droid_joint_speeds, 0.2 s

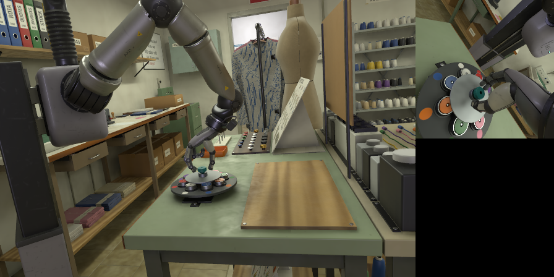R joints 144 38 -6 112 -20 -63 -151, 312 -261 61, 0 0 -100, -82 57 0, 33, tips 12 16 104, 20 62 105, 6 62 105, -8 34 56. Torso joints 805. Base. Camera -76 -975 304, 49 85 -20, 85 -52 -11

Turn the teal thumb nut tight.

[-0.01, -0.01, 0.01, 0.00, 0.01, 0.00, 0.00, 0.59, 0.000, 0.000, 0.000, 0.000, 0.000, 0.000, 0.000, 0.000, 0.000, 0.000, 0.000, 0.000, 0.000, 0.000, 0.000, 0.00]
